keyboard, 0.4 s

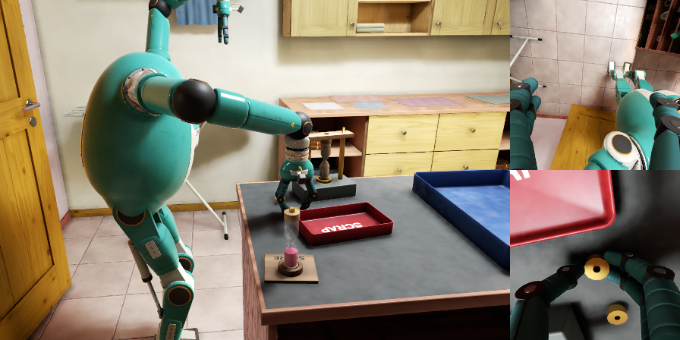R 109 478 1009, 0 100 0, -99 0 -13, 20, tips 0 -19 145, 12 18 146, -12 18 146. L -126 59 1737, 0 100 0, 16 0 -99, 126, tips 0 75 145, 12 -74 147, -12 -74 147. Base. Camera 1355, 0 34 94, 100 1 0

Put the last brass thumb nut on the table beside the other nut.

R> d1 r1 x1 thumb 0 -14 6 index 0 11 3 middle 0 12 4
